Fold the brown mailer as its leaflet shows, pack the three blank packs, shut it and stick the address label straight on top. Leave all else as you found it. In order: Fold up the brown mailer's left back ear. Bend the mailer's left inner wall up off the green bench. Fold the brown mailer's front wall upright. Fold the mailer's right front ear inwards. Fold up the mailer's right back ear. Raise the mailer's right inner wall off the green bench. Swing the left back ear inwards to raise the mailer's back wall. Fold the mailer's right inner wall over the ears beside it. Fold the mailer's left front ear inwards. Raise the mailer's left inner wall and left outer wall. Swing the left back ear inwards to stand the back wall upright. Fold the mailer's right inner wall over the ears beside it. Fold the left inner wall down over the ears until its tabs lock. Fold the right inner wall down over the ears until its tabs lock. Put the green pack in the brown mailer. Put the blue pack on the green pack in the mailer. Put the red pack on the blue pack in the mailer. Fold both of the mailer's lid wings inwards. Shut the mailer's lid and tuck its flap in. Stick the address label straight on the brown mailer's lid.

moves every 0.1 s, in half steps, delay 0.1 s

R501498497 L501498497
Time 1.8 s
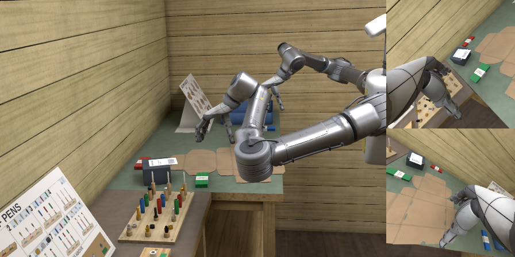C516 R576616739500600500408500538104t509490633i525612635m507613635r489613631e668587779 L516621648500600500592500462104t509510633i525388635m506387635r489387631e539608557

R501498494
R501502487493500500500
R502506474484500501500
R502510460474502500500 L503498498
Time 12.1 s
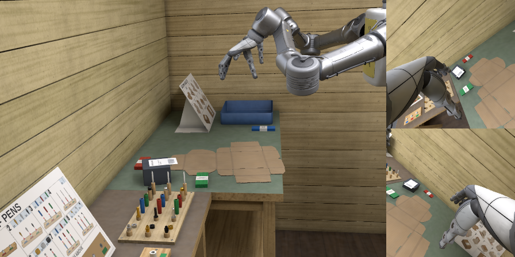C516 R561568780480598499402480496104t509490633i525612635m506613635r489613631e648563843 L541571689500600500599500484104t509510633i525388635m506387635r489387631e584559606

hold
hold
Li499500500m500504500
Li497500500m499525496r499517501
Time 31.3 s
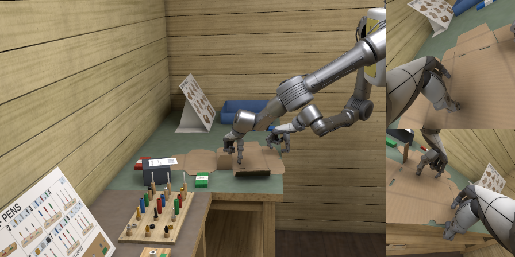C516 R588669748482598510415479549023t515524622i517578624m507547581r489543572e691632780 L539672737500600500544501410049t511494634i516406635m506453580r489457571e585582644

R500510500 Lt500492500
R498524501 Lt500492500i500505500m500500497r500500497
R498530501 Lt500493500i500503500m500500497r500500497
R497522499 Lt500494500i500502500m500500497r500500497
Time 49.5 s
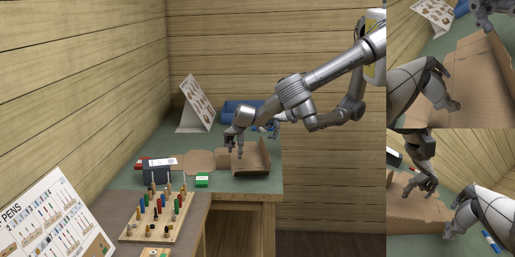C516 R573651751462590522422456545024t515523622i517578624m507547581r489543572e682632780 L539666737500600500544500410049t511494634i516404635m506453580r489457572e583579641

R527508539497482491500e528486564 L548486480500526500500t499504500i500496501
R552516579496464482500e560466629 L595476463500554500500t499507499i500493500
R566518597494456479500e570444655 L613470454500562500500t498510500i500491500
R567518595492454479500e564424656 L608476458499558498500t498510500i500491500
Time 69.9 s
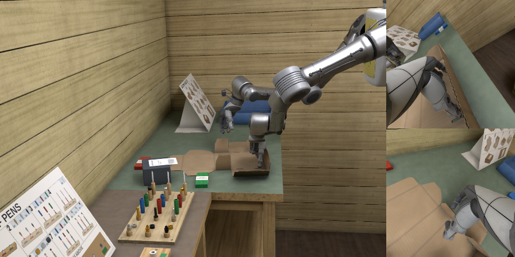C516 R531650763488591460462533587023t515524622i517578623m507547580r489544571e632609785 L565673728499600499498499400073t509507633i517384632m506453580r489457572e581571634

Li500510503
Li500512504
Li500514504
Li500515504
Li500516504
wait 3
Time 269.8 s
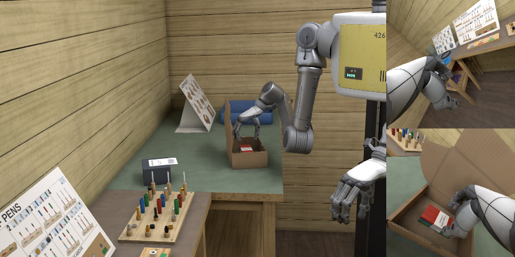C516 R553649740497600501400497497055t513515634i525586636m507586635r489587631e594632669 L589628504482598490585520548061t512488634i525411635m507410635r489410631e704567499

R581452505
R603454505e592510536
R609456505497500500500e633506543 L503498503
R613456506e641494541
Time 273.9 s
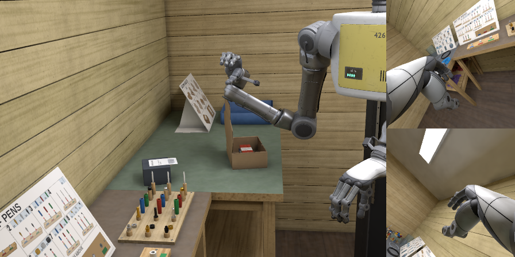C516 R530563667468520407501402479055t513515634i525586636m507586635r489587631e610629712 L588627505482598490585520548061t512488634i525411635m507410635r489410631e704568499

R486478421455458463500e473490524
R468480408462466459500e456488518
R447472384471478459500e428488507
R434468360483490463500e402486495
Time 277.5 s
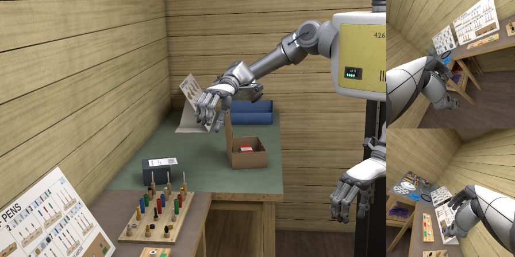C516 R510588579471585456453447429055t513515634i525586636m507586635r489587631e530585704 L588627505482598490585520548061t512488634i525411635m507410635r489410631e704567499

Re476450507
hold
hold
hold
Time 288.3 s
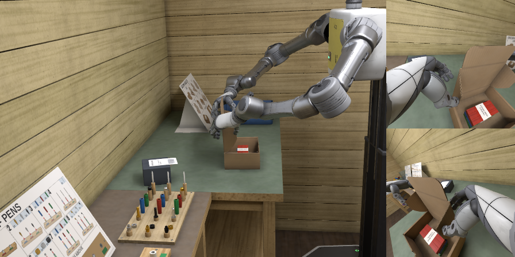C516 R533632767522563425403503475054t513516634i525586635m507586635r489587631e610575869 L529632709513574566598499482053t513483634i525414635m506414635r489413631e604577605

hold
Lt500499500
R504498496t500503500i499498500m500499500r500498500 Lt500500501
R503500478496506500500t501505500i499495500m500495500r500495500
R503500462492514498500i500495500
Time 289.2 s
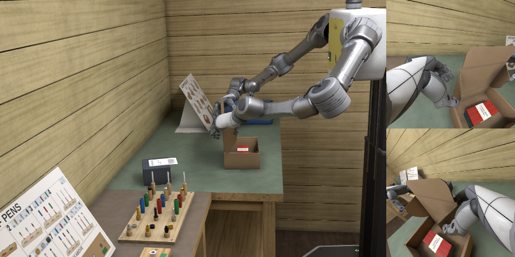C516 R533632761514559421401504486044t513519634i525578636m507579635r489580631e617591863 L529632709513574566598499482054t513484634i525414635m506414635r489413631e605578605

R502502492496516500500i500494500m500495500r500495500
R502500494498516500500i500501500m500495500r500495500
R502500496500516500500m500495500r500495500
R502500498500514500500m500495500r500495500
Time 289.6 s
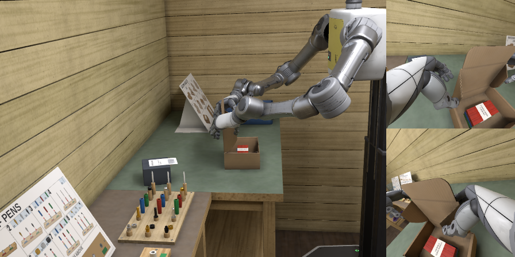C516 R533632759505557418400504496041t513516634i525573636m507573635r489573631e624601858 L529633709513574566598499482055t513485634i525414635m506414635r489413631e605578605

R500500498m500495500r500495500 Lt500499500
R500500498500504500500t501510499i500495499m500499499r500498500
R498500500t502523496i499488497m499497498
Rt503534491i498482495m499494497r500496499 L500498502500502500500t500499501
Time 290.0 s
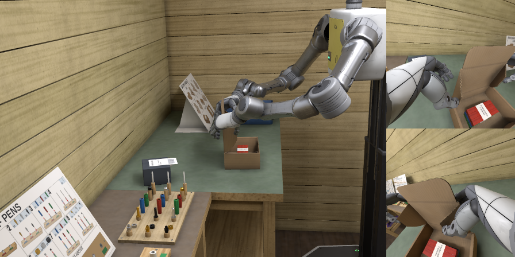C516 R532632759500558418400504503039t513517634i525575635m507569635r489568631e628606855 L529632709513574566598499482055t513485633i525414635m506414635r489413631e605578605

R500500500t502528492i498485496m500491497 L490498506502510498500
R500500500t499516496i499486496m500488497r500496499 L476498509504516496500
Rt496501501m500495500 L468498511504520496500
R500500500t496502500i500489497m500495500 L470498509502520496500t501495500
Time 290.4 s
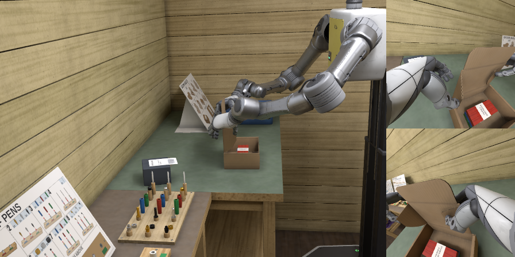C516 R531633759499558418400504504005t517541630i523562633m506562633r489564630e627607854 L527633710518572566597498476058t512488634i525414635m506414635r489413631e598571606

Rt497509497i499490497r500499500 L490496504504514498500t501494499
Rt497515495i499490497m500497499 L514494501506510498500t501493499
Rt498519493i498490496r500498500 L528496507508510496500
Rt498520492i498489495m500497498 L527498515508510496500
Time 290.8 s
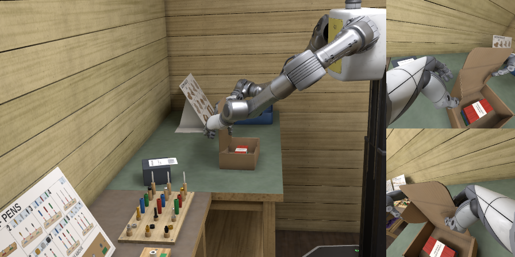C516 R531633759499557418400504504005t517538632i524559633m506558633r489562630e627606854 L524633711528569566593497464053t513483634i525414635m506414635r489413631e586554611

R500500500t498523491i498484494m499491497r500498499 L517500525508510496500
Rt497519493i499485495m499492498r500498500 L509500528508510496500
Rt497521492i498485494m500492497 Lt500501500
Rt497524490 L504498506502502498500
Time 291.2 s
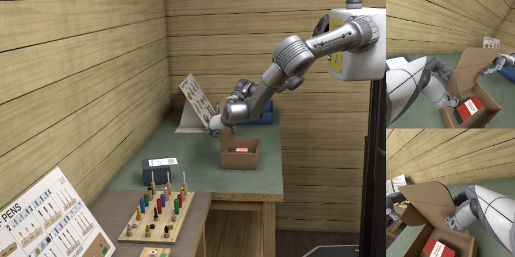C516 R531632759499557418400504504004t517538632i524558634m506557634r489560630e627606854 L528632715535564569590497457052t513482634i525413635m506414635r489413631e577544618

R504500498t497527489i497484493m500491496r500498500
Rt497526490i498483493 Lt500501501
Rt497526490m499490496r500498499
Rt496527489i501483492r500498499
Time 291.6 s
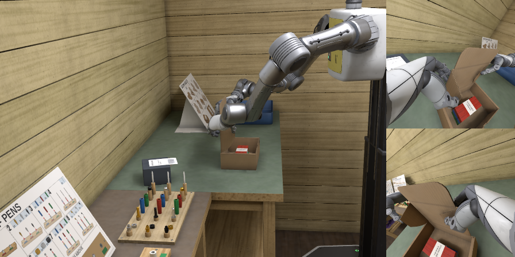C516 R531632759499557418400504504003t517537632i520557634m507557634r489558630e627606854 L528632715536563569590497456053t513483634i525413635m506414635r489413631e576543620

Rt496528489 Lt500501500
Rt496528488i502484492 L500498502500500502500
R502502500500500500500t495528488 L488498506500510506500
Rt495528488i500485493 L478500511500518508500
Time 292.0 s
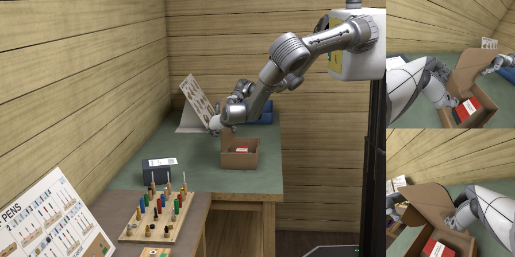C516 R531632759499557418400504503003t516537633i522556634m507556634r489556629e627606854 L528632716536563569590497456055t513485634i525413635m506414635r489413631e576543620

Rt495528488i495490495m498491495 L484498509500514506500
Rt495529488i494492497 L498498502500506502500t501497500
Rt494528488i495490496 Lt501497500
Rt494527489i497487494 Lt500497500
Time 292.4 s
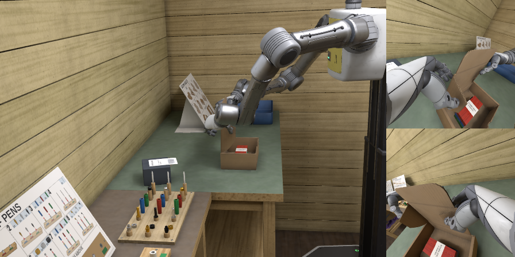C516 R531632759499557418400504504004t516537633i525557634m506556635r489556629e627607854 L525632717540564565585500448056t513486634i525414635m506414635r489413631e570539628

Rt494528489i497484493m500487494
Rt493528489
Rt493529488 L502498504t501497500i500502501m500502500r500502500
Rt493529488m499488493 L504498510506494498500t501494500i500505500m500505500r500505500
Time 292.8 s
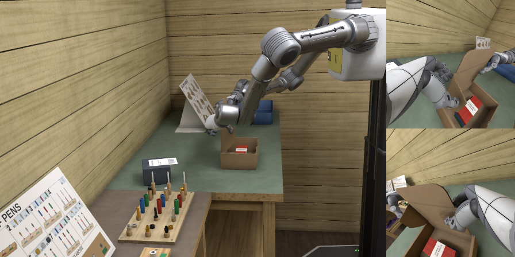C516 R531632759499557418400503504003t516536633i524556635m507556635r489556629e627606854 L525632717540564565585501448055t513485634i525414635m506414635r489413631e570539628

Rt493529487 L509498516512488494500t501495500i500505500m500505500r500505500e506522494
Rt492529488 L511498518514486491500t501495500i500505500m500505500r500505500e508530492
Rt492529487 L511496520516486491500t501495500i500505500m500505500r500505500
Rt492529487m498488493 L509496518520482491500t500500499i500505500m500505500r500505500
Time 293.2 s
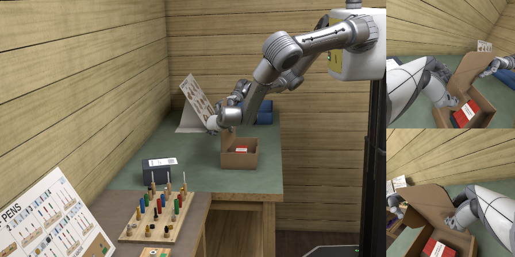C516 R531632759499557418400503504003t516536633i524556635m508555635r489556629e627606854 L526632719538558572588500453047t513482634i525419635m506419635r489419631e572543626

Rt492529488 L509494516522478491500t500501500i500505500m500505500r500505500
Rt492529488i498486494 L508496512524476491500t500501500i500505500m500505500r500505500
Rt492529488 L506496508524474493500i500505500m500505500r500505500
Rt492529488i497487494m498487493 L506496506522476495500i500505500m500505500r500505500
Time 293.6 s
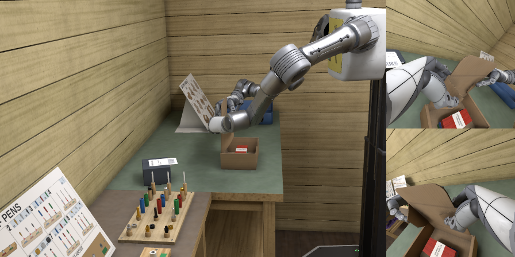C516 R531632759499557418400503504003t516536633i525556635m508555635r489556629e627606854 L527631723530544585594500467041t513484634i525426635m506426635r489425631e578553620

Rt492529488i496488495 L504494506520476495500i500505500m500505500r500505500e520538491
Rt492529488 L502494506520476495500i500505500m500505500r500505500
Rt492530488i498487494 L504496504518478497500i500505500m500505500r500505500
Rt492529487m496487492 L502498502512486500500i500505500m500505500r500505500
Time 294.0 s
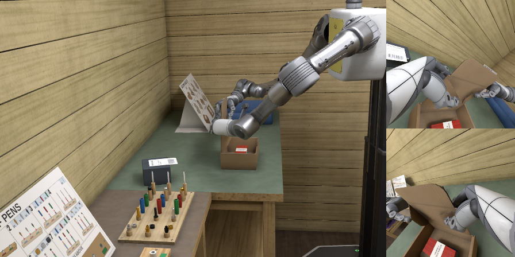C516 R531632759499557418400503504003t516536633i524556635m509555635r489556629e627606854 L527629724515529595599500484035t513484634i525432636m506433635r489432631e583562616

Rt492530488 Li500506500m500500499r500501500
Rt493530487i496490495 L500498504i500506500
Rt493530487m497487492 L498498504t501494500i500501500m500501500r500501499
Rt493530487i497489495 L498500502t502481497i499507497m500506499r500503499
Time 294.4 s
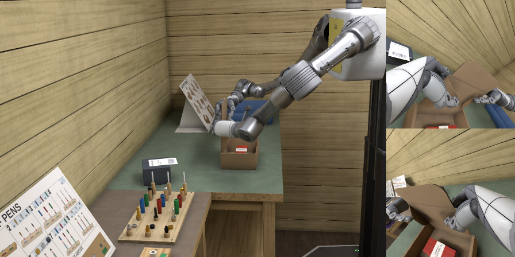C516 R531632759499557418400504504003t516536633i526555635m508555634r489556629e627606854 L526629725509524597600501490032t513484634i525438636m506434635r489434632e584565616

Rt492529488i498487494 Lt503469493i498513494m500509497r500503499
Rt492529488 L500498500t503465490i497518492m500510496r500504499
Rt493529488i497489495m498486492 L500498500t500478493i497517492m499509496
Rt493529488i497490496 Lt499482494i496519492m499511497
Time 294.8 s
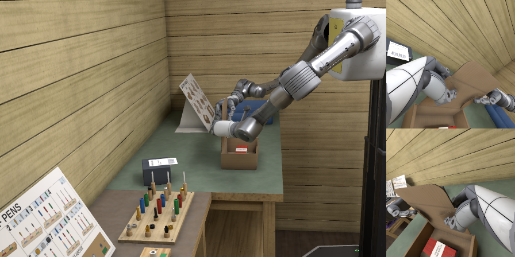C516 R531632759499557418400503504003t516536633i526556634m508555634r489556629e627606854 L526629725509524597600501490004t517463631i525443634m507442633r489438630e584565617

Rt493529488m499485491 Lt499481493i495519492m499511496r500502500
Rt492529488i497489495 Lt499479493i495520492m500512496
Rt493530488 Lt499477492i495521491m500513495
Rt495522492i498492496m500489493 Lt499477492r500502500
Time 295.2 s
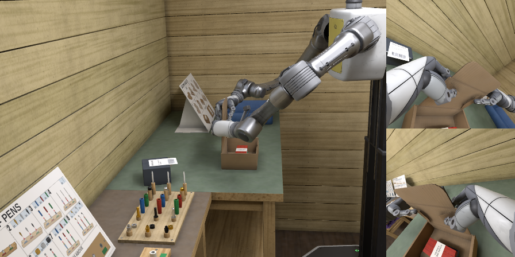C516 R531632759499557418400503503003t516536633i526556635m506555634r489556629e627606854 L525629725509524597600501490003t516464632i525446634m506444634r489441630e584565617

Rt497508498i499498499m500496498 L504500502t499476491m498511494
R502500500t500500499i500501500m499500500 Lt499475490
Rt500500499m499501500r500501500 Lt499475490r500502499
Ri500501500r500502500 Lt498475490
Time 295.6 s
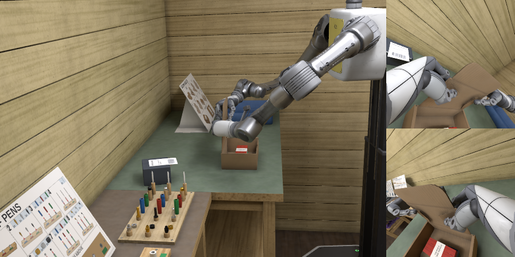C516 R531632759499557418400504503006t516534634i526556634m506556634r489556629e627606854 L525629725509524597600501490002t516465633i524447635m506446635r489442630e584565617

Rt500501500i500501500m500501500r500502500 Lt498475490
Rt500498500i500504500m499503500r500504500 Lt498475490m500511494
Rt499495500i500509500m499510500r500509501 Lt497475490
Rt499491501i500513501m500514501r500511501 Lt497475490
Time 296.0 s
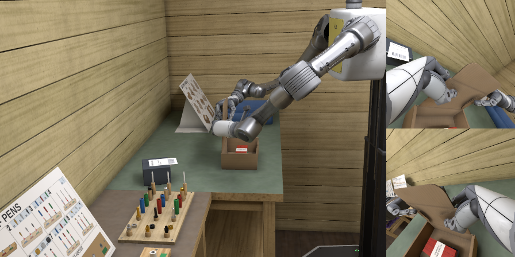C516 R531633759499557418400504503010t516532633i526558634m505558634r489559629e627606854 L525629725509524597600501490002t516465633i524447635m507446635r489443630e584565617

Rt498489500i500514501m501511500r500508501 Lt497475490m497510494
Rt498487500i499513501m502513501r500512501 Lt496475490
Rt498486499i499512500m501513500r500513501 Lt496475490i496518491
Rt498486499i500511500m501513500r500513501 Lt496475490
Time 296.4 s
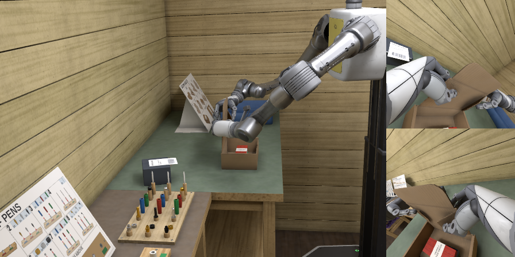C516 R531633759499557418400504503040t513518634i525575635m506573635r489572631e627606854 L525629725509524597600501490002t516465633i524448635m509446634r489443630e584565617

Rt498490499i500507500r500509500 Lt495475490i496517491
Lt495475490i495516492
Rt500499500 L504502502t495475490
R504500502t500502501r500501500 L504506502t495475490
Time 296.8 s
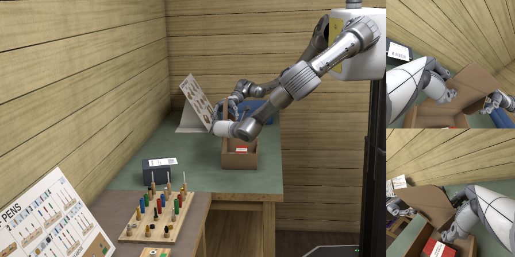C516 R531633759499557418400504503066t511504633i525586635m507586635r489586631e627606854 L525629725509524597600501490002t516466633i525448635m509446634r489443630e584565617

R506500504t501504501 L504508502t494475490
R506500510t501506501 L504510502t494475490i495515492m497511494
R507498516504500500500t501506501 Lt494475491
R507498524508500498500t501506500 L502510502t494475491i495516492
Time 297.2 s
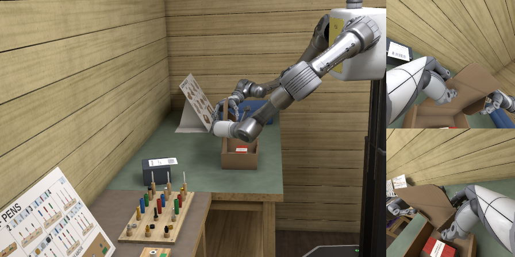C516 R532633760499557418400504503063t511507634i525586636m507586635r489586631e628606855 L525629725509523597600501490002t516466632i525448635m508446634r489443630e584566617

R509498528514500497500t501505500 Lt493476491i496517492
R511496532518500497500e495474526 Lt493475491
R509496536518502497500t500501500e493470528 Lt493475491i495515493
R509496538518502497500e493470526 Lt492475491i494514493r500501500
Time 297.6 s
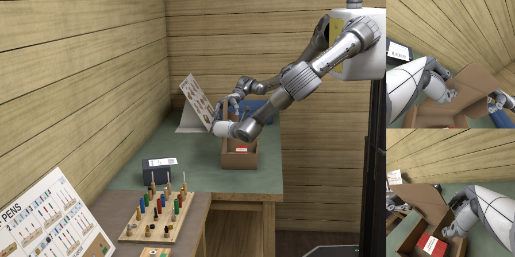C516 R534633766500565424400505504057t512513634i525586636m507586635r489586631e628602859 L525629725509523597600501490002t516466633i526448635m507446634r489443629e584566617

R509496536520500497500t500501500e493470522 Lt492475490
R507496532518500495500 Lt492475490r500502499
R503498520512500498500t500502500 L504508502498500500500t492475490i493511494
Lt492474490
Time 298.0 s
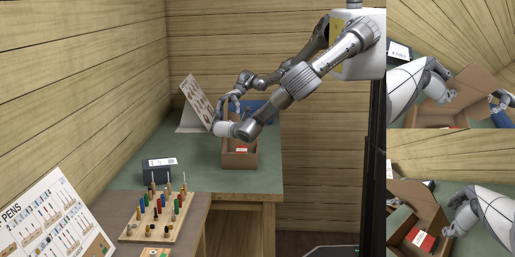C516 R535632774501575434400506506056t513514634i525586636m507586635r489586631e628596865 L525630724509523597600501490002t516467633i528449634m507447634r489444629e584566617

Lt491475490i495514493r500501500
Rt500501500 Lt491475491i498518491
R494494502 L502508502t491475491i499520490
R458466508 L498508504498500494500t490475490i499519490r500502499
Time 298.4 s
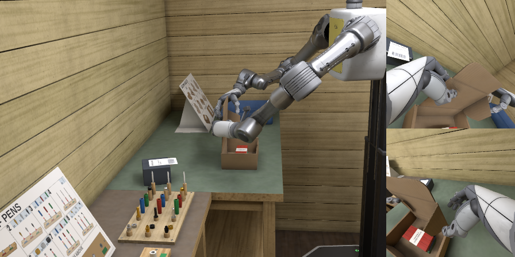C516 R535633775501576435400506506055t513515634i525586636m507586635r489586631e628595865 L525629725509524597600501490002t516466632i521448634m507447634r489444630e584566617

R418434511502502498500 L492508504498500488500t491475490i497516492
R406410500506506492500 L488508504497500484500t491474490i497514493
R415404475510508488500 L486508505495500484500t491474490
R432416441512510488500 L488506504495500484500t491474490i497513494
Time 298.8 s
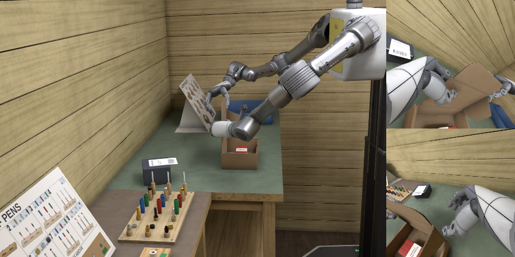C516 R521621776502577436401509508055t513515634i525586636m507586635r489587631e614587864 L523630725511524597599493490002t516467632i524449634m507447634r489444629e583564618

R446436410513512485500e387468420 L492506504497500486500t491474490
R465468385513512485500e394482400 L498506502498500492500t491474490i498517491
R479492371512510488500e409498385 L502506502t492473490i502516492m499507496r500502499
R487504366512510488500e421502375 Lt491473490i500516492
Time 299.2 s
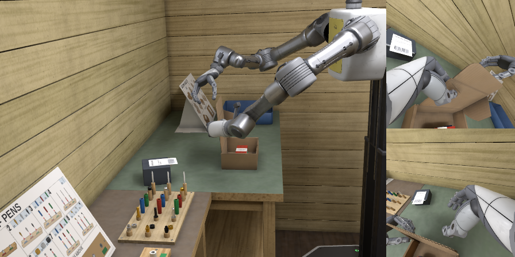C516 R509608759506582443403519517055t513515634i525586636m507586635r489587631e590580849 L521630725514524596598484490002t516467633i520449634m507447634r489445629e581562619

R489506376512510488500e431492379 Lt491473490
R493504422 Lt491473490
R499500474 Lt491473490
Lt491473490
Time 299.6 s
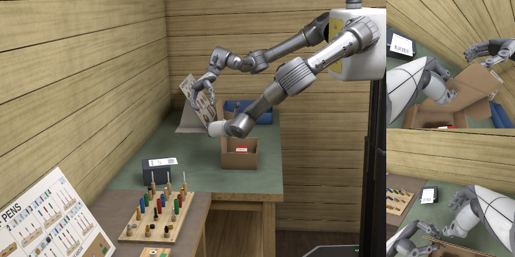C516 R506609734510585448407526524055t513515634i525586636m507586635r489587631e577579826 L521630725514524596598484490002t516467633i524449634m508447634r489445629e581562619

R504500506500502500500 Lt491473490
R502500502 Lt491473490
Lt491473490i495516491
Lt491473490i495517491
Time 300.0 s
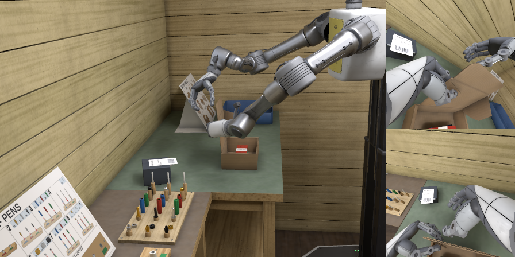C516 R506609734509585448407526525055t513515634i525586636m507586635r489587631e577579825 L521630725514525596598484490002t516467633i524449634m508447634r489445629e581562619

Lt491473490
R502500506 Lt491473490
R502500506 Lt491473490
Lt491473490i495518490
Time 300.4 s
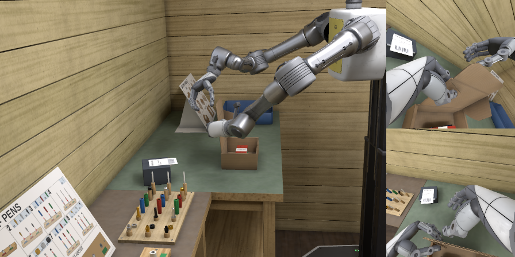C516 R506609734509585448407526525055t513515634i525586636m507586635r489587631e577579826 L521630725514525596598484490002t516467633i525449634m508447634r489445629e581562619

Lt492473490
Lt492473490m498508495
Lt492473490
R510498502500500502500 Lt492473490
R526494499500500504500 Lt492473490m499509495
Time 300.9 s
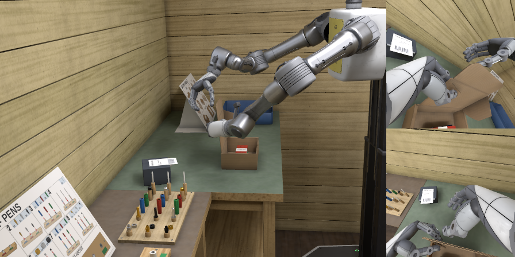C516 R506609734509585448407526525055t513515634i525586636m507586635r489587631e577579826 L521630725514525596598484490002t516467633i524449634m506447634r489445629e581562619

R536492497500500506500 Lt492473490
R534492495500500508500 Lt492473490
R530494495500500510500 Lt492473490i496519490m500510494
R532496495502500512500 Lt492473490
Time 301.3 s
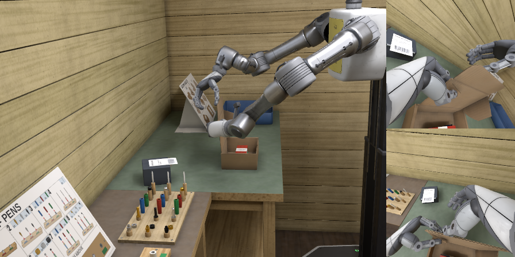C516 R512608734505586449406521525053t513517634i525586636m507586635r489587631e579581828 L521630725514525596598484490002t516467633i524450634m505447634r489445629e581562619

R538498495503498516500t500497500 Lt492472490i496518490m501510494r500501500
R546506494503498520500t499496500 Lt492471490i497516491m502511494
R548512494505500522500t499494500e522530507 Lt492470489m502511493
R544518494505500522500t499493501e522530503 Lt492470489m501509494r501501500
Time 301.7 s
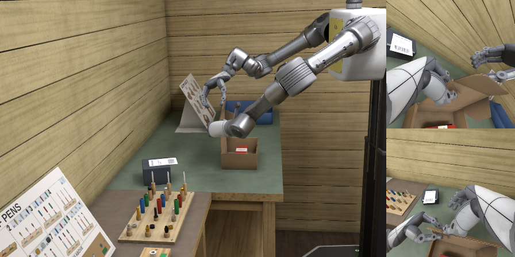C516 R519608732495587450404509525050t514520634i525586636m507586635r489587631e583586830 L521630725514525596598484490003t515470633i523452633m504449633r489445629e581562619

R536526495503500522500t498491501e524532503 Lt492470489m499504498
R528530495503500520500t498491501e526532501 Lt492470489m498502499
R522530497503500518500t498490500 Lt492469489m498503498
R516530497503500516500 Lt492469488m499506496
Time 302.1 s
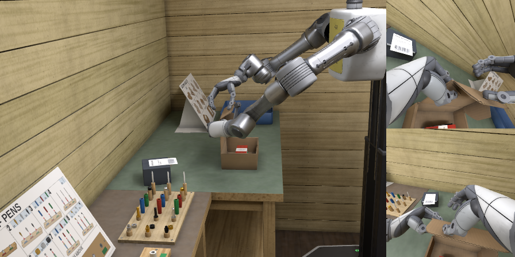C516 R526611731481586453404493526051t513519634i525586636m507586635r489587631e587592830 L521630725514525596598484490003t515469633i523452633m507448634r490445630e581562619

R510526498502498512500t498490500 Lt492470489m500507496
R506516500t498490500 Lt492470489
R502508502500500502500 Lt492470489m499506497
R502504502 Lt492470489m498504498
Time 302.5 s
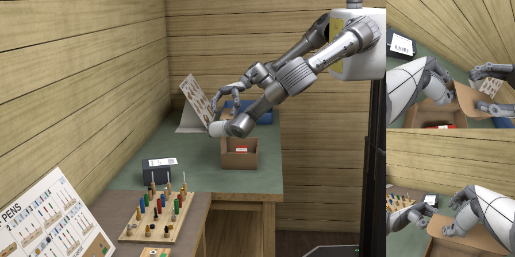C516 R528615731474585454404485525055t513515634i525586636m507586635r489587631e591596830 L521630725514525596598484490003t515469633i523451633m508448633r490445630e581562619

Lt492470489m499505497
Lt492470489m499507496
R506504502500500504500t499496500 L500502504t495483496i498509496m500504498
R516508499502500512500t499497500 L502498504t499498500i500501500m499500500r500501500
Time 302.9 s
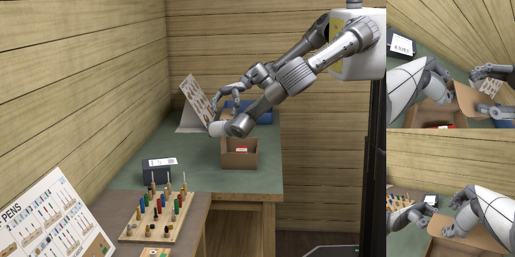C516 R528616731474585454405484525058t512512634i525586636m507586635r489587631e591596830 L521630725514525596598484490003t515469633i523451633m507448633r490445630e581562619

R522514499503500516500 L502496504t500501500i501500500m500499500r500499500
R522516499502500512500t500498500 L502496504i501499500
R516516499t500499500 L502496502t500499499i501495501m500499500r500498500
R508516502500500496500 L502496496t500498499i500496500m500498500r500498500
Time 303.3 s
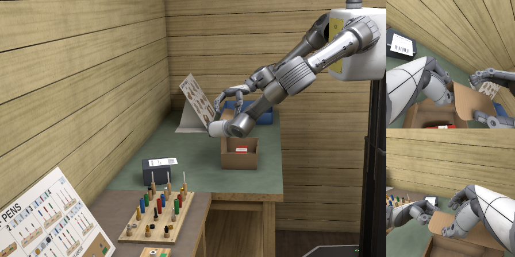C516 R531617730467583455406476525058t512512634i525586636m507586635r489587631e595600830 L521630725514525596598484490007t515473634i522453633m506447634r490444630e581561619

R502514502498500492500t500499501 L502496490496500500500t500501499i501493501m500495500r500495500
R500508502498500494500 L501494482490500502500t500503500i501484502m500487501r500491500
R502502502500500498500t500499500 L501494476482500505500t499506500i502474503m500484501r499490501
R502500500t500500499 L501494472472502505500t499508500i502477500m500483501r499488501
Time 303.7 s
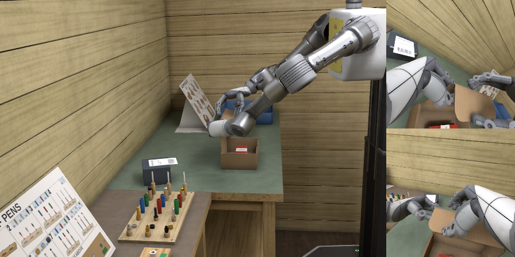C516 R532620730470584454405480525057t512513635i525586636m507586635r489587631e596601830 L521630723513528595598484491016t514476633i523447635m506441634r490439630e581558618

L501492470464502505500t498511500i501482500m500485501r499488501
Rt500501500 L499492468462502505500t498513500i501487500m500487501r500488501
L499492466462502506500t499508500i500490500m500490500r500487501
Rt500502501 L499492468462504505500t500501500r500490500
